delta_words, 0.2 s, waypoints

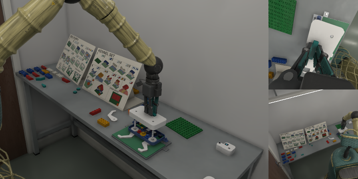R 102 634 1107, 1 100 0, -75 0 -66, 15. Base. Camera 781, 1 43 90, 100 -3 0

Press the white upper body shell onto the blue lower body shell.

R left 2 down 19 near 7 ccw 3 close 8 B500500500
